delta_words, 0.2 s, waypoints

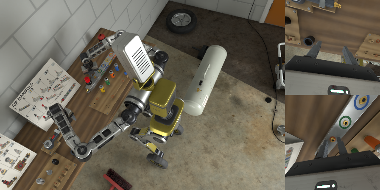R -530 1372 989, 0 100 0, 94 0 34, 30. L -606 1277 558, 0 100 0, 46 0 89, 70. Base. Camera 2234, -10 86 50, 99 12 0

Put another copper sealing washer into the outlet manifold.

R up 43 tipaway 0 open 1 L right 0 B500500500
